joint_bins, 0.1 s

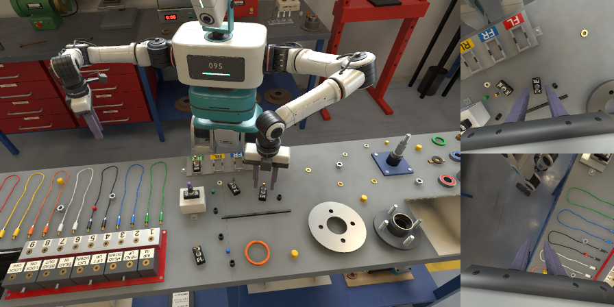R joints 90 82 -69 115 99 -108 96, 358 -403 142, 0 0 -100, 88 48 0, 34. L joints 115 42 -118 104 -74 76 -125, 452 208 62, 0 0 -100, 1 100 0, 42. Torso joints 351. Base. Camera 1007 204 797, -67 -13 -73, -16 99 -3

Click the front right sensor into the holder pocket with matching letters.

128 128 128 128 128 128 128 68 124 128 127 128 124 124 129 84 128 128 128 128
